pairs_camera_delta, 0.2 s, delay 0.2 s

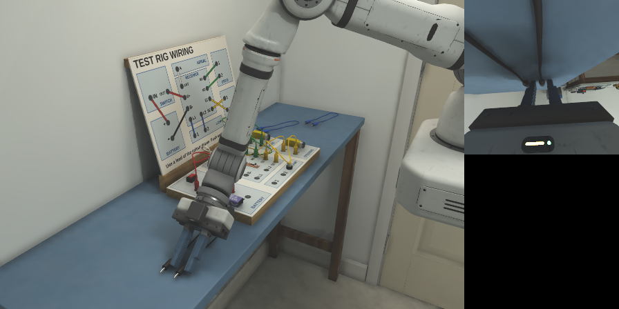R -94 210 752, -38 85 -37, 88 20 -43, 22. Base. Camera 1346, 0 -90 -43

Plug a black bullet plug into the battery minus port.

position x=+0 y=+3 z=+1 rotation rx=+0.5 ry=+0.5 rz=+0.2 grip=-21 | base forward=+0 left=+0 turn_left=+0.0
